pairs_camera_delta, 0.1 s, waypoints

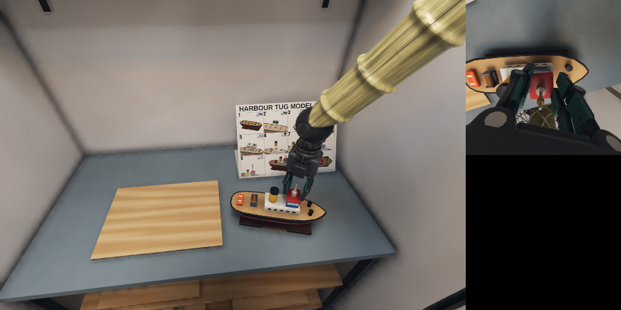R 195 103 659, 0 76 65, 87 32 -38, 40. Camera 660, 0 -76 -65

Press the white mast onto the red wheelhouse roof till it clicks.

position x=+0 y=+0 z=+0 rotation rx=+0.1 ry=-0.5 rz=-0.6
